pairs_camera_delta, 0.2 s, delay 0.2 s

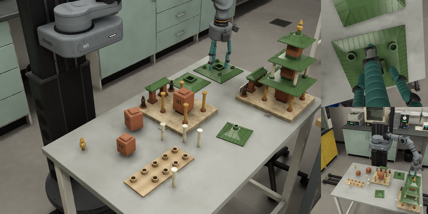R 262 -198 1731, -1 83 56, -96 -16 23, 70. Camera 856, 0 -82 -57

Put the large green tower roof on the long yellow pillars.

position x=+0 y=+8 z=+6 rotation rx=+0.3 ry=+0.2 rz=-0.3 grip=-23
